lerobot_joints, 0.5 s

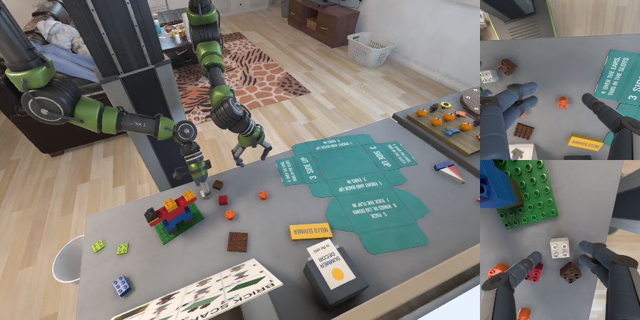R joints -67 -8 74 -45 -61 -86, 258 28 44, 0 -1 -100, -99 10 0, 57, tips 0 -37 145, 12 37 147, -12 36 146. L joints -19 -23 100 -41 -79 -82, 305 219 122, 0 0 -100, 34 94 0, 64, tips 0 42 140, 12 -40 141, -12 -40 141. Torso joints 838. Base. Camera 783 -97 735, -60 33 -73, 54 84 -6
{"right_j1.pos": -67.4, "right_j2.pos": -8.3, "right_j3.pos": 74.0, "right_j4.pos": -44.8, "right_j5.pos": -61.3, "right_j6.pos": -86.0, "right_grip.pos": 45, "right_thumb_x.pos": 0.0, "right_thumb_y.pos": -37.1, "right_thumb_z.pos": 145.4, "right_index_x.pos": 11.5, "right_index_y.pos": 37.0, "right_index_z.pos": 146.9, "right_middle_x.pos": -11.5, "right_middle_y.pos": 36.3, "right_middle_z.pos": 146.3, "left_j1.pos": -18.8, "left_j2.pos": -23.1, "left_j3.pos": 100.0, "left_j4.pos": -40.8, "left_j5.pos": -79.4, "left_j6.pos": -82.3, "left_grip.pos": 51, "left_thumb_x.pos": 0.0, "left_thumb_y.pos": 41.5, "left_thumb_z.pos": 140.4, "left_index_x.pos": 11.5, "left_index_y.pos": -40.2, "left_index_z.pos": 141.1, "left_middle_x.pos": -11.5, "left_middle_y.pos": -39.9, "left_middle_z.pos": 141.4, "t1.pos": 837.5, "forward.pos": 0.0, "left.pos": 0.0, "turn_left.pos": 0.0}

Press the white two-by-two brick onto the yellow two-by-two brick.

{"right_j1.pos": -67.2, "right_j2.pos": -5.8, "right_j3.pos": 66.6, "right_j4.pos": -46.8, "right_j5.pos": -57.8, "right_j6.pos": -82.0, "right_grip.pos": 18, "right_thumb_x.pos": 0.0, "right_thumb_y.pos": -14.2, "right_thumb_z.pos": 141.5, "right_index_x.pos": 11.5, "right_index_y.pos": 16.1, "right_index_z.pos": 143.9, "right_middle_x.pos": -11.5, "right_middle_y.pos": 16.6, "right_middle_z.pos": 144.3, "left_j1.pos": -18.8, "left_j2.pos": -23.1, "left_j3.pos": 100.0, "left_j4.pos": -40.8, "left_j5.pos": -79.4, "left_j6.pos": -82.2, "left_grip.pos": 51, "left_thumb_x.pos": 0.0, "left_thumb_y.pos": 41.6, "left_thumb_z.pos": 140.3, "left_index_x.pos": 11.5, "left_index_y.pos": -40.1, "left_index_z.pos": 141.3, "left_middle_x.pos": -11.5, "left_middle_y.pos": -40.2, "left_middle_z.pos": 141.3, "t1.pos": 837.5, "forward.pos": 0.1, "left.pos": 0.0, "turn_left.pos": 0.0}
